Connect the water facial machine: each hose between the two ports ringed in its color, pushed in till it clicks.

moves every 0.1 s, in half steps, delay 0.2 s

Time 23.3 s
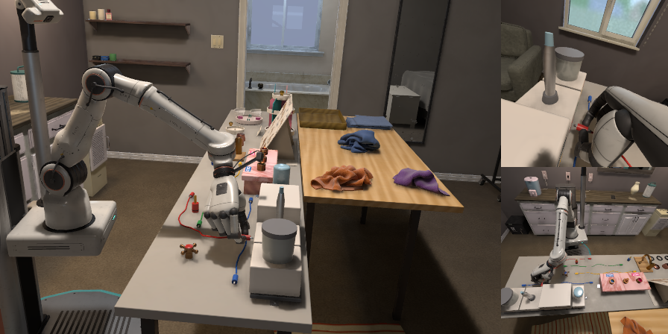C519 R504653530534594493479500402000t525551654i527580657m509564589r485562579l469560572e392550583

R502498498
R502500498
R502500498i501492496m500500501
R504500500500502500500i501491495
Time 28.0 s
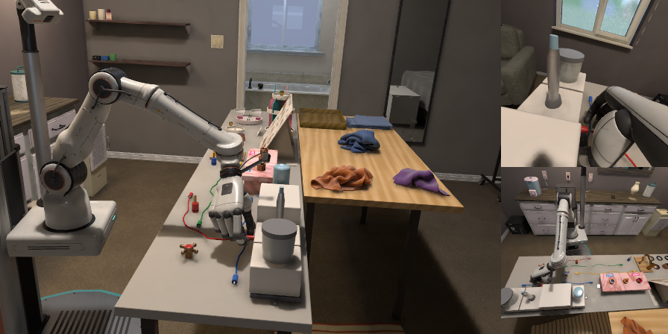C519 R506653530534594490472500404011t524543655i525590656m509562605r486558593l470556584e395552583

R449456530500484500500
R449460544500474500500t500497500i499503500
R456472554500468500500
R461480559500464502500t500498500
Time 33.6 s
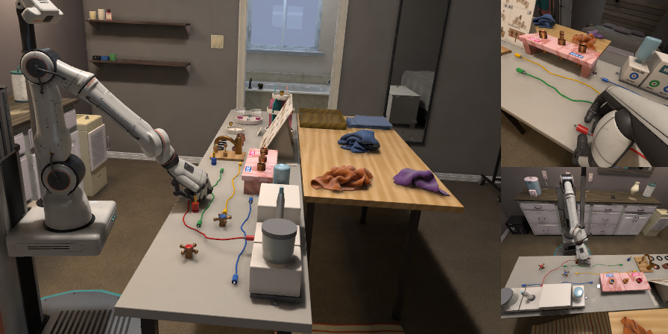C519 R452664627489593535599512501015t524541655i524592656m509562605r486557594l470555584e344540589

hold
Ri500495500
Ri500495500
Rt500501500
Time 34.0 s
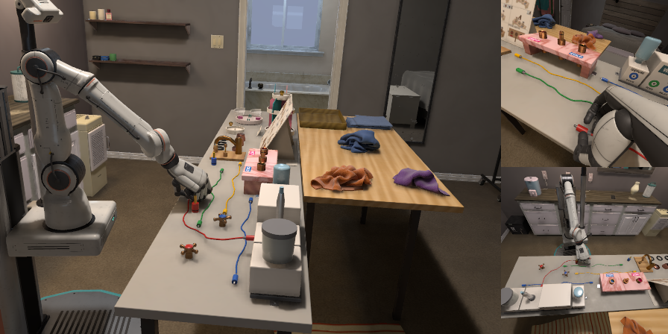C519 R452664626489593535599512501007t524546655i525588656m509562605r486557594l470555584e344540589

Rt500502500i500496500
Rt500498500i500496500
Ri500496500
Ri500496501
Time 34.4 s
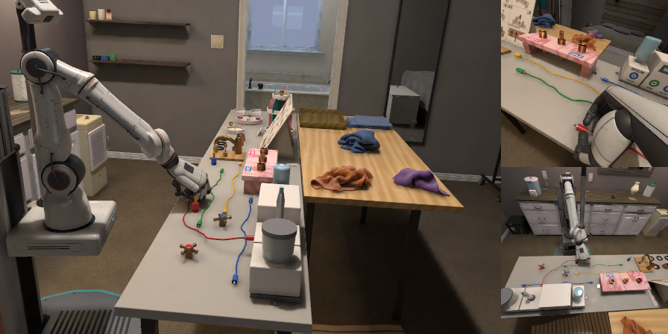C519 R451664626488593535599512501004t524548655i525583656m509562605r486557594l470555584e344540589

Ri500496501
Ri500496500
Ri501495500m499500501
Rt500502500i500499500
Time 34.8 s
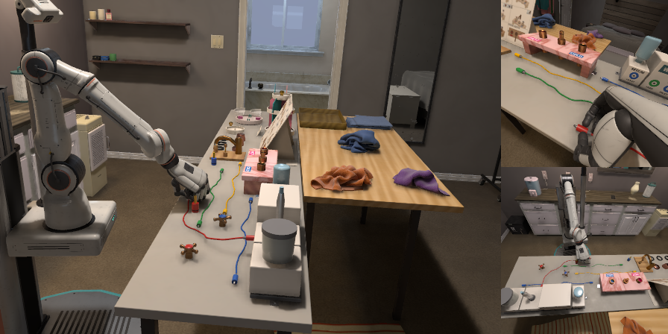C519 R451664626488593535599512501004t524545655i526579657m509562605r486557594l470555584e344540589

Rt501508497i501495497m500500498r500500498l500501499
Rt502515495i502490494m500499495r500500496l501500496
Rt502518492i503486491r500500496l501501496
Rt501512495i502490494m500500495r500500496l501501496
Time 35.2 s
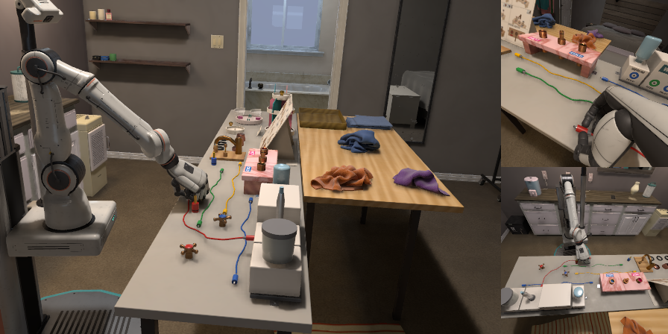C519 R451664626488593535599512501000t524548654i527577656m509561602r486557591l470555582e344540589

Rt501507498i501493497m500500495r500500496l501501496
Ri500493497r500501496
Rm500500496r500501496l500501497
R500498498t501509497i501491496m500500496r500501496l500501497
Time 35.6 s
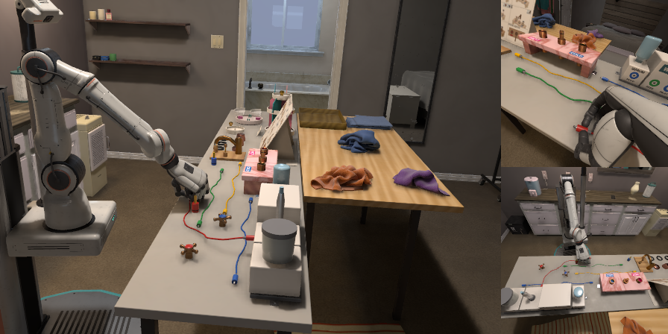C519 R451664626488593535599512501000t524549654i527577657m509561597r486557587l470557578e344540589

R500480498t501507497i501493496m500500496r500501496l500501497
R500460496m500501496r500501496l500501497
R502440486500504500500t502508497i501492496
R507434471500510500500m500502498r499502498l500501498
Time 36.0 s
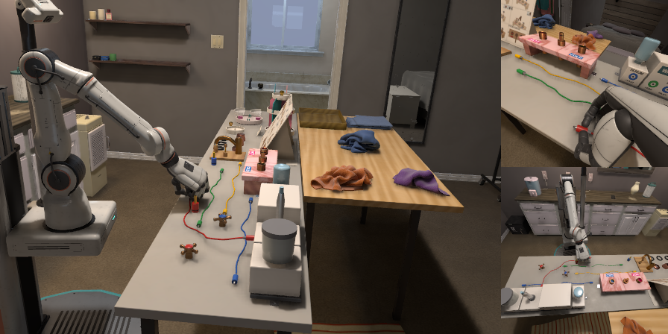C519 R451660626489593535599512501000t524549654i527577657m509561592r486558582l470558574e340541588

R515446442500520498500t501509496i501490494m500502498l500501499
R520462413500530498500t501511495i502489493r499502499
R524474398498534498500t501513494i502487492r500502499
R526476396498536498500t502514493i503486491
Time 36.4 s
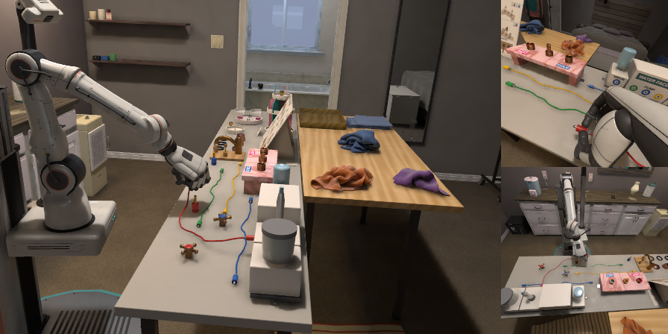C519 R455648615495593537599510487000t525549654i526577657m509564589r486560580l469559572e331542589

R526478398498536498500t502516493i503485491
R526478396496536498500i503485490
R526480392496538498500
R526482394496538498500i502484490
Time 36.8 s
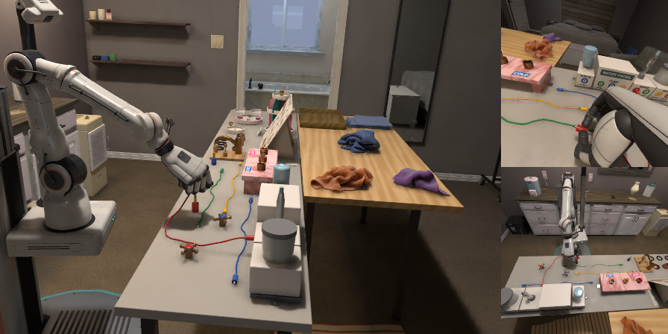C519 R461643593506593537592509461000t525549654i527577657m509564589r486561580l469559572e330542593

R526486394496538498500
R526492396496536498500
R526496394494538499500
R526498394494538499500
